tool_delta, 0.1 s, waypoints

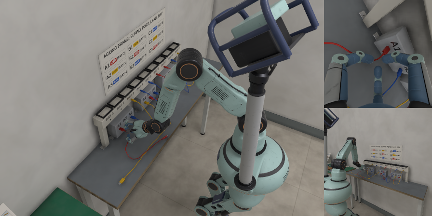R -178 1101 969, -68 64 35, 16 -33 93, 22, tips 0 -19 132, 16 9 133, -16 10 132. Base. Camera 1178, 0 69 72, 100 0 0

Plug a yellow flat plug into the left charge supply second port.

R498484489510502490501i500500500m500500500 B500500500
